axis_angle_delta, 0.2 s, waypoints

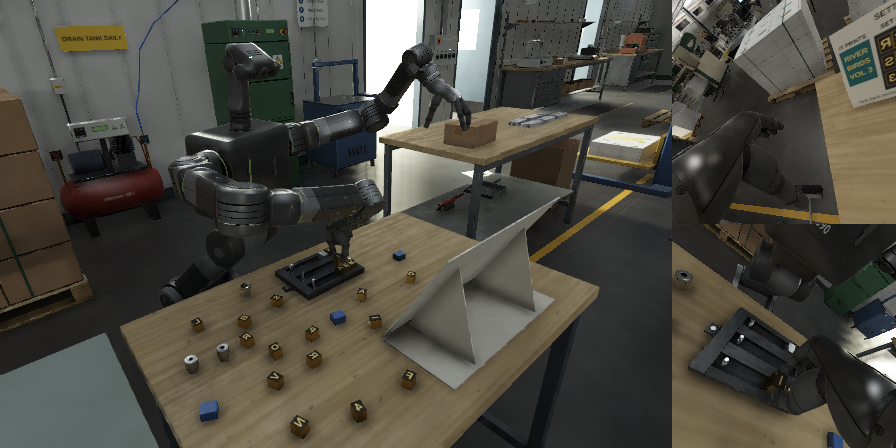R 374 -76 76, 0 1 -100, -89 45 0, 11, tips 15 28 124, 15 64 125, 6 45 63, -10 42 56, -22 41 51. L 540 339 356, 0 0 -100, -100 1 0, 96, tips 15 12 123, 21 -106 124, 4 -106 125, -13 -107 122, -28 -104 102. Base. Camera 823 -905 612, -43 79 -42, 88 46 -4

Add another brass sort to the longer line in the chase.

right position: -1.0 -0.9 -1.2; rotation: -0.07 0.12 0.99 4.0; gripper: 0.0; thumb: 0.2 1.5 -0.5; index: 0.3 -1.4 -0.5; middle: 0.0 0.0 0.0; ring: 0.0 0.0 0.0; little: 0.1 -0.1 0.1
left position: 0.0 0.1 0.0; rotation: -0.21 0.37 0.91 0.6
base: 0.0 0.0 0.0
